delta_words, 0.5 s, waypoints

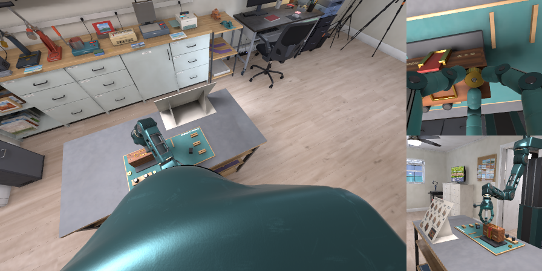R -312 720 341, 0 100 0, 97 0 -23, 24, tips 0 -20 151, 17 10 151, -18 10 151. Base. Camera 858, 0 87 50, 100 0 0

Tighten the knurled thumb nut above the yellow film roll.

R left 1 down 2 away 1 ccw 40 close 1t500503501i503502502m503499501 B500500500
